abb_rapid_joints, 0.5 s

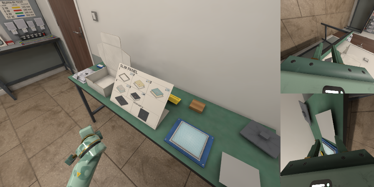R joints -54 58 -25 138 -28 -90 49, 184 -373 96, 71 -41 -57, -49 30 -82, 48. L joints -8 0 -15 126 -11 -96 -16, 398 260 125, 60 45 -66, 53 40 75, 30. Torso joints 403. Base. Camera 128 3 646, 74 3 -67, 4 -100 0
T_ROB_R: MoveAbsJ [-53.6,58.0,-25.2,137.7,-28.2,-90.1,49.1], vmax, fine, tool0;
T_ROB_R: g_MoveTo 48.2;
T_ROB_L: MoveAbsJ [-8.5,-0.3,-15.4,126.1,-10.6,-95.9,-15.5], vmax, fine, tool0;
T_ROB_L: g_MoveTo 29.9;
Set_torso [402.7];
Set_base [0.0,0.0,0.0];

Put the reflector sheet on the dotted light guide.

T_ROB_R: MoveAbsJ [-58.6,63.4,-25.3,134.7,-31.7,-91.5,59.4], vmax, fine, tool0;
